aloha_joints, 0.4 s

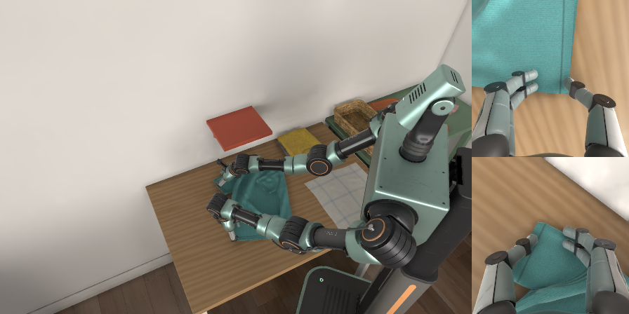R joints 39 -10 39 -26 -47 108, 723 -178 27, 55 -16 -82, -8 -99 14, 39, tips 0 -29 146, 12 28 147, -12 28 147. L joints 39 -13 44 1 -93 -57, 552 64 26, -19 -18 -96, -41 91 -8, 40, tips 0 29 146, 12 -28 146, -12 -28 147. Torso joints 771. Base. Camera 239 745 1297, 27 -62 -74, -93 -37 -3
[0.676, -0.234, 0.775, 0.025, -1.628, -0.992, 0.31, 0.000, 0.029, 0.146, 0.012, -0.028, 0.146, -0.012, -0.028, 0.147, 0.674, -0.169, 0.689, -0.458, -0.824, 1.893, 0.31, 0.000, -0.029, 0.146, 0.012, 0.028, 0.147, -0.012, 0.028, 0.147, 0.771, 0.000, 0.000, 0.000]

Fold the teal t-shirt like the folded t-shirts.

[0.708, -0.228, 0.710, 0.035, -1.595, -0.993, 0.31, 0.000, 0.029, 0.146, 0.012, -0.027, 0.146, -0.012, -0.028, 0.147, 0.686, -0.166, 0.660, -0.461, -0.808, 1.902, 0.31, 0.000, -0.029, 0.146, 0.012, 0.028, 0.147, -0.012, 0.027, 0.147, 0.771, 0.000, 0.000, 0.000]
